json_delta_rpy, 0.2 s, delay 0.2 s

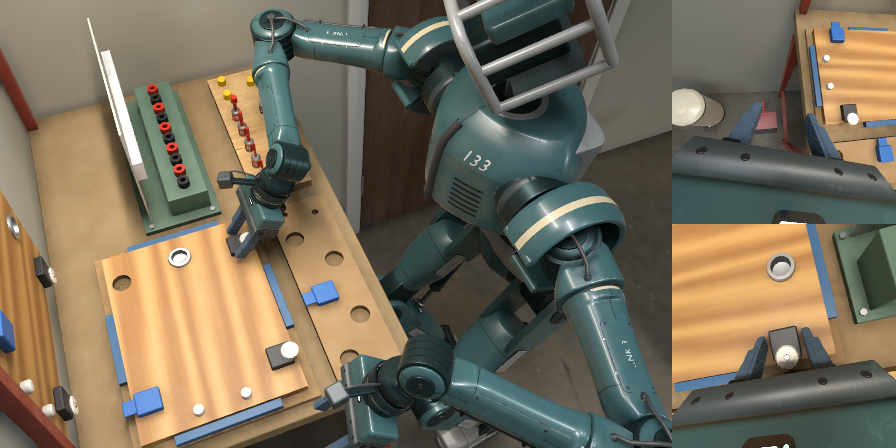R 485 -122 36, 54 0 -84, 0 -100 0, 49. L 470 319 151, 58 -15 -80, -26 -97 -1, 60. Base. Camera 576 644 1079, -21 -56 -80, -93 36 0

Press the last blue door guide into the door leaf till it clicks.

{"right": {"position": {"x": -2.4, "y": 1.9, "z": 18.4}}}
